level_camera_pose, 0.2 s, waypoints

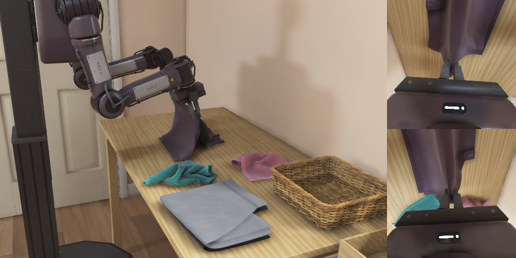R 14 462 1501, 28 95 11, 88 -30 37, 8. L -68 464 1699, 27 96 11, -88 30 -37, 9. Base. Camera 623, 0 33 95, 100 -1 0
R504616625528595511588470537008 L483616675527596511412530463009 B500500500

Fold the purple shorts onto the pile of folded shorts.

R504610625533593514586464536005 L483611675532594513414535464006
